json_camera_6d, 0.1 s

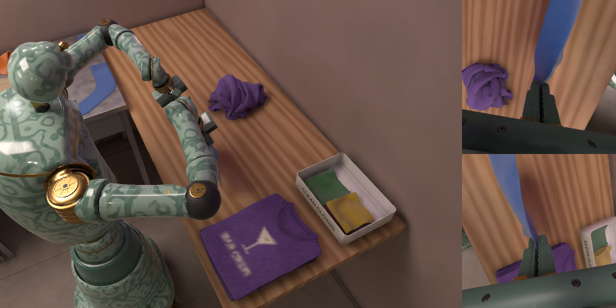R -73 -42 1219, 31 35 88, 83 -55 -8, 2. L -173 -169 1354, 40 51 76, -79 61 2, 2. Base. Camera 1984, -3 -64 -77
{"right": {"position": [-0.073, -0.042, 1.219], "rotation": [-0.454, -0.761, 0.464, 0.835, -0.545, -0.077], "gripper": 0.002}, "left": {"position": [-0.173, -0.169, 1.354], "rotation": [0.453, 0.613, -0.647, -0.795, 0.607, 0.018], "gripper": 0.002}, "base": [0.000, 0.000, 0.000]}

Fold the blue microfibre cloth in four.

{"right": {"position": [-0.085, -0.026, 1.226], "rotation": [-0.451, -0.771, 0.449, 0.839, -0.538, -0.080], "gripper": 0.000}, "left": {"position": [-0.185, -0.155, 1.359], "rotation": [0.454, 0.613, -0.647, -0.795, 0.606, 0.016], "gripper": 0.000}, "base": [0.000, 0.000, 0.000]}
